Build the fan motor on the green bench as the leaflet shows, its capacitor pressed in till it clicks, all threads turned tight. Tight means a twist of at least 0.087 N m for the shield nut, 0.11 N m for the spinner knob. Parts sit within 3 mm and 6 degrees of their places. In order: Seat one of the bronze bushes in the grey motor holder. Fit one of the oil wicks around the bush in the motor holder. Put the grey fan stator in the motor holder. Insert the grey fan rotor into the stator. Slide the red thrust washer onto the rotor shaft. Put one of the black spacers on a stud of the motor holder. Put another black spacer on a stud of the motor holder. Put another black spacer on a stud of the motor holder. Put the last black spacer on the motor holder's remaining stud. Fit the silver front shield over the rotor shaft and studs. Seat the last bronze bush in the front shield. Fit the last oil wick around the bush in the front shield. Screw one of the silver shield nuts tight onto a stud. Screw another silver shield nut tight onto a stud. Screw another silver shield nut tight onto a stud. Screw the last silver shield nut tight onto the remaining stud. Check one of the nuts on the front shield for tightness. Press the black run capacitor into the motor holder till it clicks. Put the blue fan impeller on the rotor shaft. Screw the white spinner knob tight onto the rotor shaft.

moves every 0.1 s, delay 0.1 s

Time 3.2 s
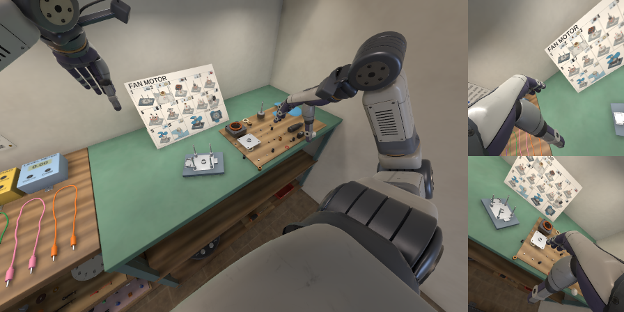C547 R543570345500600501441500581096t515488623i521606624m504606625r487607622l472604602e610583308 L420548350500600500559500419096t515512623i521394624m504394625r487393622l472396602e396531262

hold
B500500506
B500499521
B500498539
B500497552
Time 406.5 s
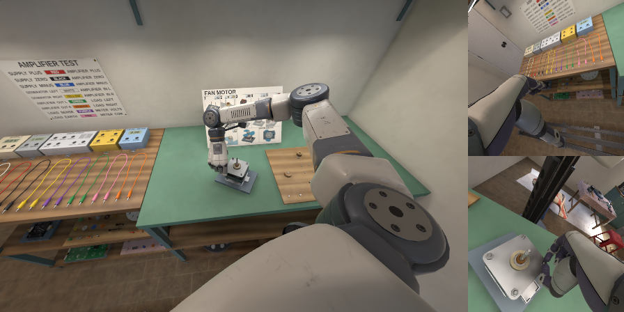C547 R491632353510599503499504400000t516535607i519556608m507544566r490542559l478541554e553556351 L370556238500600500559500419096t515512623i521394624m504394625r487393622l472396602e385549147

R500501500501510501500
R500501500501508501500t504517489i503484489m500501498r500501498
hold
R500501500t504518488i503483488l500500499
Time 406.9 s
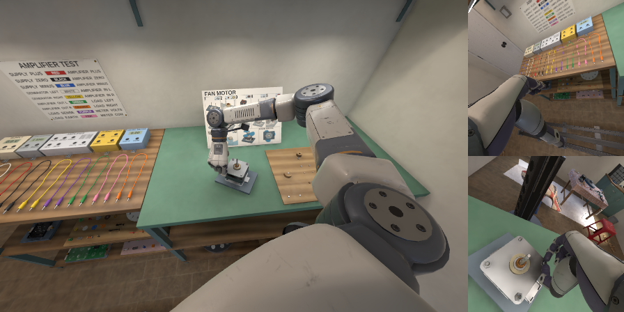C547 R491632353509599504487505401000t516535607i519556608m507545565r490542558l479541553e556556351 L370556238500600500559500419096t515512623i521394624m504394625r487393622l472396602e385550146

hold
Rt505519488i504482488m500500499
Rt504515491i503486491
Rt501505497i501495497
R500501500499497500500t500499500i500501500m500500501
R501500500498483499500t500496500i500503500m500500501
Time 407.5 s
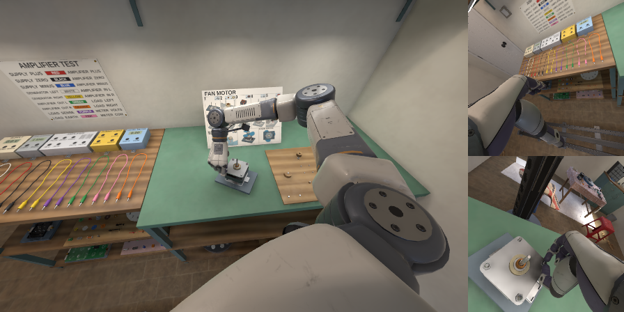C547 R491632353509599504486505401000t516535607i519556608m507545564r490543557l478541552e557556351 L370556238500600500559500419096t515512623i521394624m504394625r487393622l472396602e385550146

R501500499497466499500i500504500
R501499499496451498500t500498500e461498504
R500498498495443498500t501500500i500503500m500499504r500500503l500500502
R501498499494439497500m500500506r500500504l501498505e460495501
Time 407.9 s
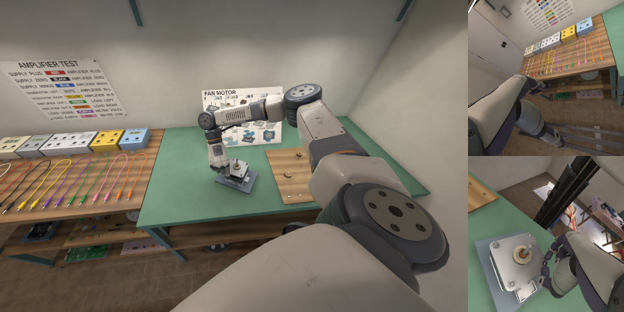C547 R491632353509600504531501405005t516532607i519560608m507545565r490543557l478541552e549556351 L370556238500600500559500419096t515512623i521394624m504394625r487393622l472396602e385549146

R502499499494438497500t501501500m499500506r500499504
R502501500494439497500m499500505r499500503l500500503e473491499
R502501500494442498500m500499504r500498504l500500503
R501501500496460498500t501500500m500500502l500500502
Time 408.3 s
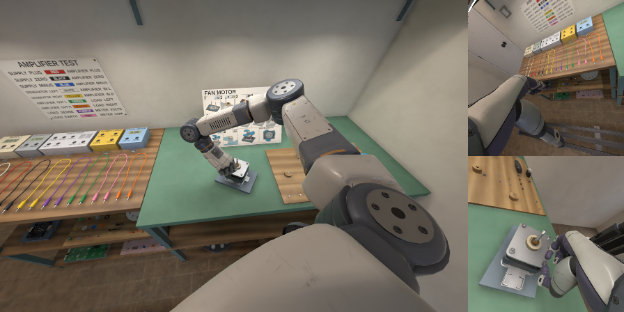C547 R492632353509600503589493456005t517533607i519561608m506544572r490542562l479540557e537554352 L370555238500600500559500419096t515512623i521394624m504394625r487393622l472396602e385549147

Rm500500502r500498503
Rm500500501r500500502l500500501
Rr500500501
hold
